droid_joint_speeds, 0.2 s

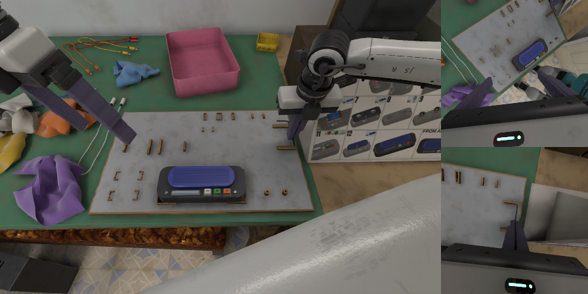R joints 78 69 -90 112 -105 82 65, 424 -350 46, 8 -8 -99, -34 -94 5, 2. L joints 103 36 -90 96 -65 84 14, 444 84 227, -10 -29 -95, -71 -65 27, 128. Torso joints 374. Base. Head -21 54. Camera 138 -26 513, 55 -21 -81, -35 -94 0

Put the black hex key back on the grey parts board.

[-0.09, -0.02, -0.03, -0.05, -0.07, -0.10, 0.00, 1.00, 0.00, 0.00, 0.00, 0.01, 0.00, 0.00, 0.00, 0.00, 0.000, 0.000, 0.000, 0.00, 0.00, 0.00]
